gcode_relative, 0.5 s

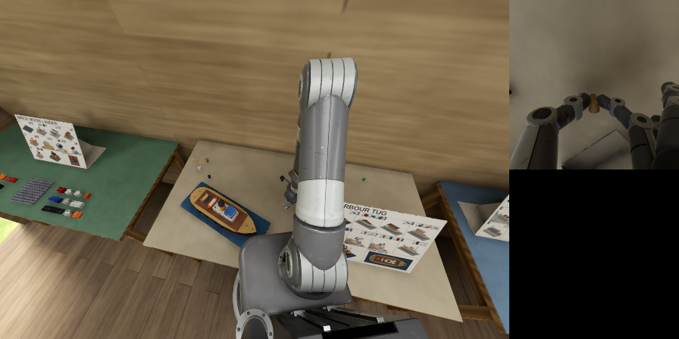R 385 -98 51, 4 -7 -100, 50 -86 8, 8, tips 0 -17 176, 30 109 169, 0 14 178, -30 109 169. Base. Camera 12 148 926, 57 -7 -82, -12 -99 0

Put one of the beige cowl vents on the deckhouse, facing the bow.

G91 G1 X0.0 Y-0.6 Z13.9 A0.0 B0.0 C0.0 S0.0
M100 (index) 0.0 -3.0 1.0
M100 (middle) 0.0 1.0 0.5
M100 (ring) 0.0 -3.6 1.8
